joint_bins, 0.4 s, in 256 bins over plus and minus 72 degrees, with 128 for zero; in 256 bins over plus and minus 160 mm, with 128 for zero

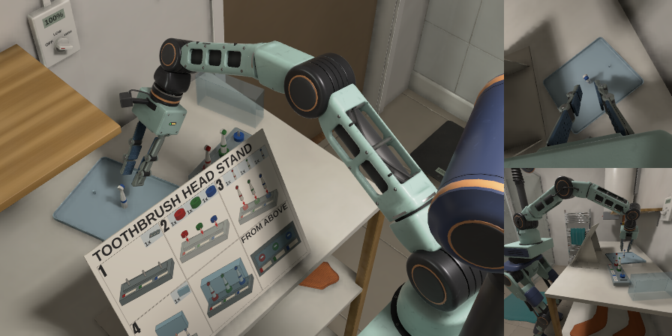R joints 9 60 15 57 21 63 -95, 699 124 913, 5 52 -85, 99 -11 -1, 31. Torso joints 345. Base. Camera -175 674 2078, 45 -47 -75, -72 -70 1

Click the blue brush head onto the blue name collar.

127 132 129 125 128 129 126 58 128 128 128 128
